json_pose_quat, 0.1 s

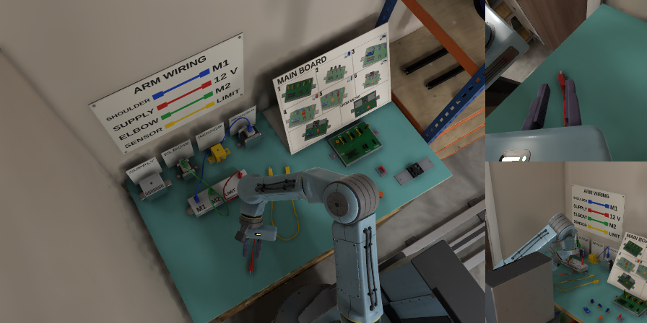R 163 -370 65, 50 65 -58, 79 -61 0, 26. Base. Camera 267 -184 1306, -18 -33 -93, -87 50 -1
{"arm": {"position": [0.163, -0.370, 0.065], "rotation": [0.203, -0.797, -0.391, -0.412], "gripper": 0.026}, "base": [0.000, 0.000, 0.000]}

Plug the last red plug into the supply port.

{"arm": {"position": [0.163, -0.370, 0.058], "rotation": [0.203, -0.797, -0.394, -0.411]}}
